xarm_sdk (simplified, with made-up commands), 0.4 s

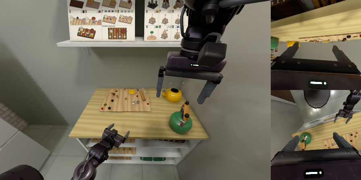R 372 -54 485, 0 0 -100, 0 100 0, 110. L 427 204 85, 88 -9 -47, 16 98 9, 110. Base. Head 15 37. Camera 137 23 665, 77 20 -60, 25 -97 0
right.set_servo_cartesian([371.8, -53.5, 484.7, -179.9, -0.1, -180.0])
right.set_gripper_position(850)
left.set_servo_cartesian([426.8, 203.7, 84.5, 168.9, 61.2, 161.2])
left.set_gripper_position(850)
base.move(0.0, 0.0, 0.0)
head.move(14.5, 37.1)

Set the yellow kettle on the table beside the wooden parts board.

right.set_servo_cartesian([367.4, -57.4, 485.7, -180.1, 0.1, -180.0])
left.set_servo_cartesian([423.7, 200.9, 86.5, 168.5, 61.3, 160.9])
base.move(15.7, 9.0, 2.3)
